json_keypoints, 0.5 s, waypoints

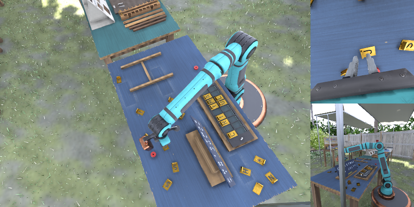R 757 49 894, 0 0 -100, 17 99 0, 24. Base. Camera 905 352 1918, -22 -44 -87, -80 60 -10
{"arm": {"points": [757.1, 49.2, 1013.9, 753.8, 27.6, 893.8, 761.2, 71.4, 894.0]}, "base": [0.0, 0.0, 0.000]}

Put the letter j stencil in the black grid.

{"arm": {"points": [757.8, 49.3, 990.7, 753.9, 27.6, 870.6, 761.7, 71.3, 870.7]}, "base": [0.1, 0.0, 0.000]}
